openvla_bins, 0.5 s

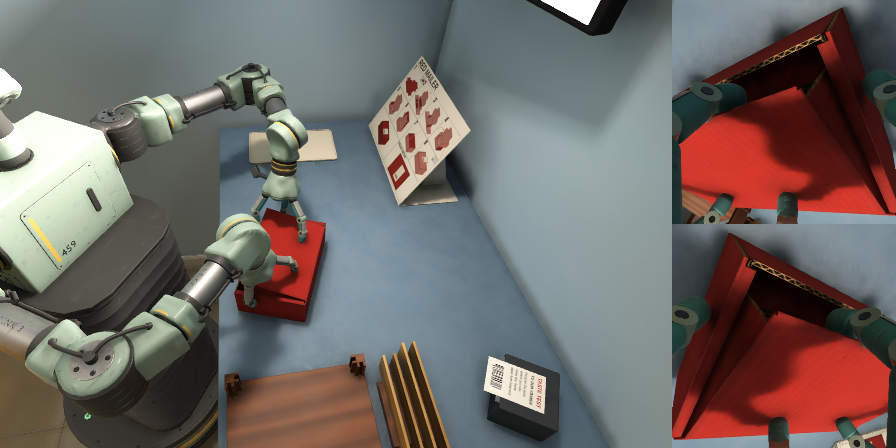R -173 119 934, -5 38 92, 20 -90 38, 105, tips 0 -62 147, 37 19 147, -70 35 144. L -148 5 1038, -16 87 47, 11 -46 88, 105, tips 0 65 147, 36 -16 147, -69 -36 144. Base. Camera 870, 5 -67 -74

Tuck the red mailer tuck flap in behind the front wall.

127 114 84 128 128 128 142 128 130 128 125 127 127 135 126 129 132 86 111 128 128 128 134 128 124 128 124 129 126 135 130 129 128 128 128
